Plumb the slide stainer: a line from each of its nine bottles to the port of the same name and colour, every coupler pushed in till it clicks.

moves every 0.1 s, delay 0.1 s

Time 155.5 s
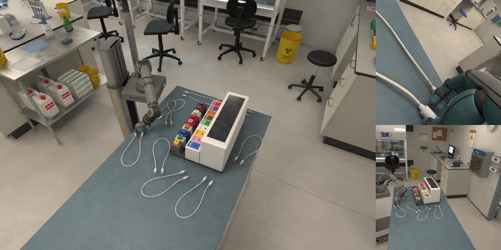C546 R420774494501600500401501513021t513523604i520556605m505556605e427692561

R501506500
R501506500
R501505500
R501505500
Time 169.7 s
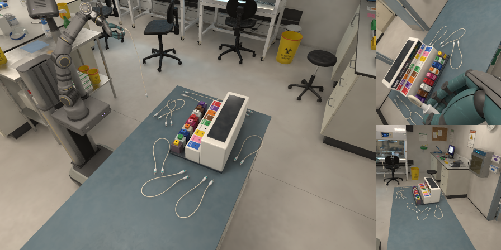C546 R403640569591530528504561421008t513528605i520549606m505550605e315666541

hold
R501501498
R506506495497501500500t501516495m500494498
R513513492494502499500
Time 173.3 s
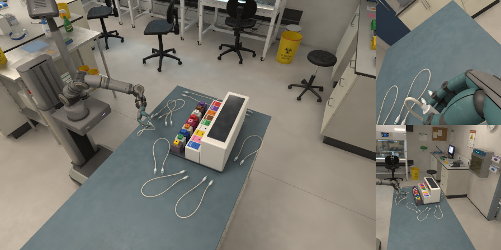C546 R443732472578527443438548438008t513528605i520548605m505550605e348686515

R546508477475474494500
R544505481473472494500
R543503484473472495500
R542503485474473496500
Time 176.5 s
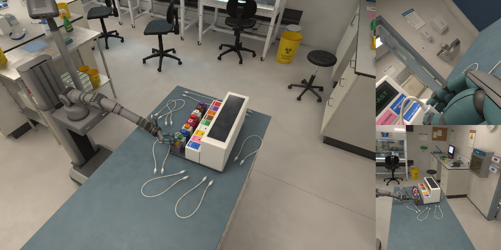C546 R477746459600499493493505400008t513528605i521548605m505550605e362719509

R499505500
hold
hold
hold
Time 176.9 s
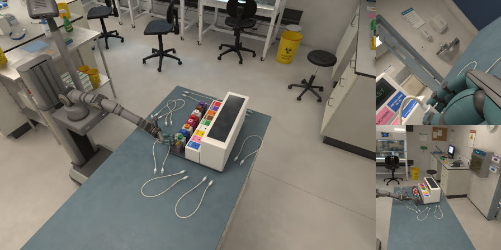C546 R477748459600499493493505400008t513528605i521548605m505550605e363720509

R500502499t504521491i497488495m499491495
R500505499t506533483i496482492m499485492
R500508500t507539476i495479489m499482489
R499508500i496478489
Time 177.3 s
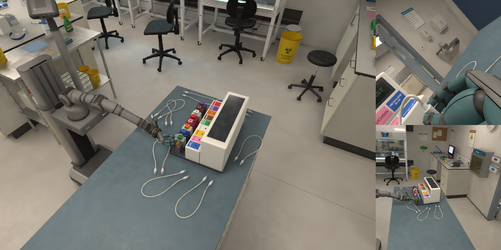C546 R477749459600499493493505400008t513529605i519549605m506550605e363721509

R499510500i496477488
R499512500
R499515500
R499516500
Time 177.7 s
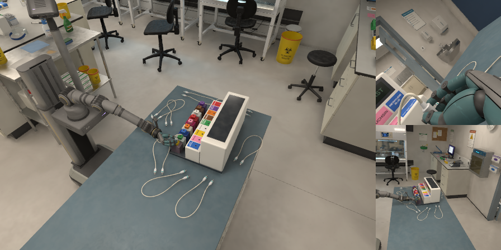C546 R477750459600498493493504400007t516530604i521549606m504549604e363723509

hold
R500515500t503539476i494479490
hold
hold
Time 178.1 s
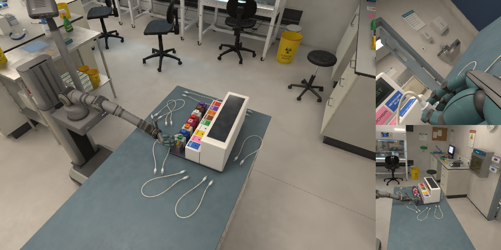C546 R477750459600497493493504400007t517530604i522549606m504549604e363724509

hold
R500515500
R500517500
hold
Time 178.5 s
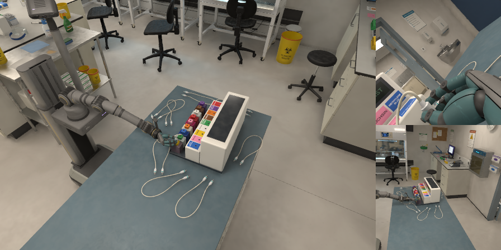C546 R477750459600497493493503400007t517530604i523549606m504549604e363724509

R500517500
hold
hold
R500507500t501531484i494484493m500486493
R500500499t500511496i498494498m500495498
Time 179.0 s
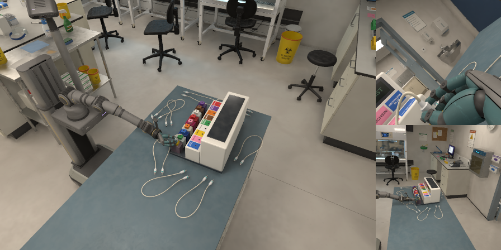C546 R477751459600497493493503400007t518530604i523549606m505549604e364725510

R499497499t499499500i500501500m499500500
R499496499t499499500m498501500
Rt500499500i500502500m499502500
R499497500t500499500i500503500m499502500
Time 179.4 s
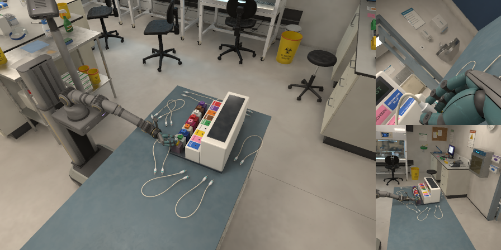C546 R477750459600499493493505400012t517526605i523551606m506551605e363722509

R495497500t499495499i500507499m499506499
R489498500t497489499i499510499m499513499
R478499501t497491500i498509500m500511501
R469499501t497495500i497505500m501505501
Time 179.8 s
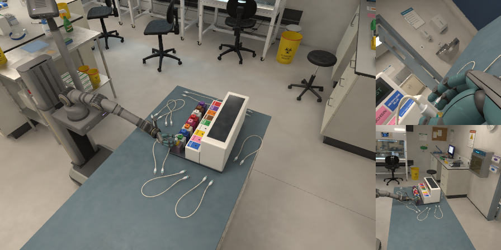C546 R475750459600499493493505400027t516520604i523559605m504560604e362720509

R468499502m501499501
R472499502
R482499501t499500500m500499500
hold
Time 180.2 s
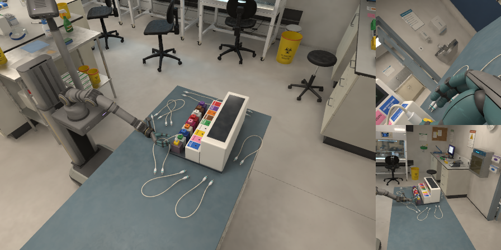C546 R466749460600499493493505400032t514517604i520562605m505562605e358709507

hold
hold
R500500500
hold
hold
R500500500
R500501500
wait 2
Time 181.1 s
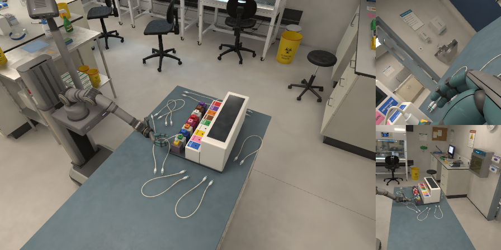C546 R464749460600499493493505400032t513517604i520562605m505562605e357707506

hold
R495494502500500503500t500497500i500503500m500503500
R490486505500500508500t500496500i500504500m500504500
R480473509500500515500
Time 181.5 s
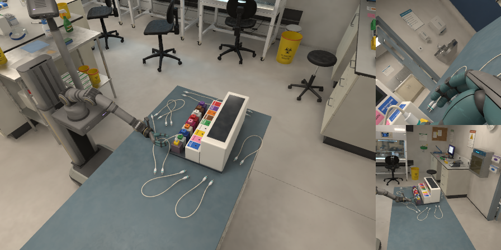C546 R464749460600500493493505400035t513516604i520563605m505563605e357707506

R472462513500500522500
R466456515500500526500
R466456516500499526500
R469460515500499524500
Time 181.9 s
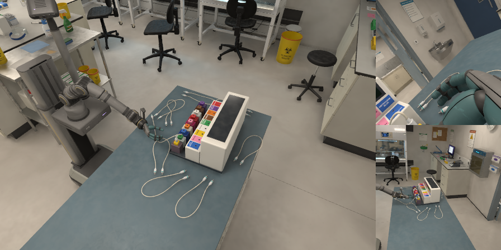C546 R455739464597523493492503400040t513513604i520566605m505565605e350691511

R474466512500499521500
R479471510501499517500
R482475509501500515500
R484478508500500513500
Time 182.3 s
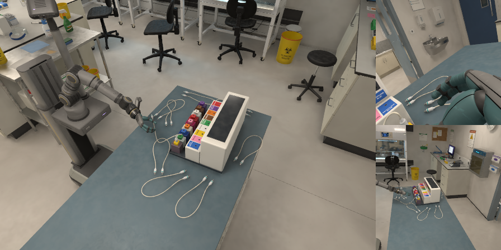C546 R447729468590544494493501400040t513513604i520566605m505565605e339678520

R485479508500500513500
R484479507500500513500
R482477505501501513500
R475473499502507511500
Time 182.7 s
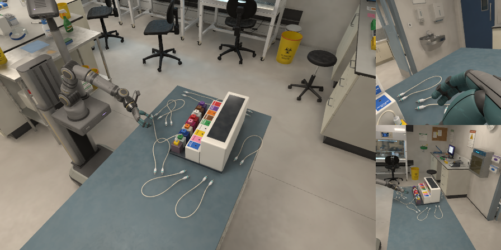C546 R442722471583556494492500400040t513513604i520566605m505565605e334673523

R467469493504513510500
R454464484507522509500
R443462479510530508500
R433464480513534508500
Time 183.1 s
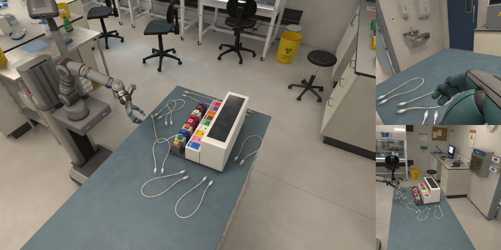C546 R430712468575565485477503403040t513513604i520566605m505565605e327670525

R425467484515536509500
R420472492518535510500
R416475499520534512500
R414479506522533513500
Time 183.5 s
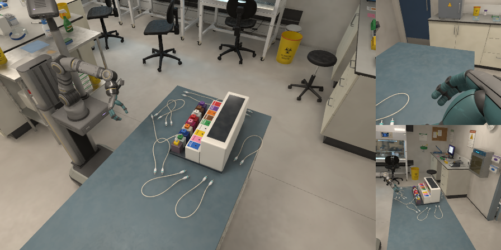C546 R410703463562573471446513417040t513513604i520566605m505566605e320667528

R413482511523532515500
R415484514523530516500
R420485516523527516500
R434487514519522513500
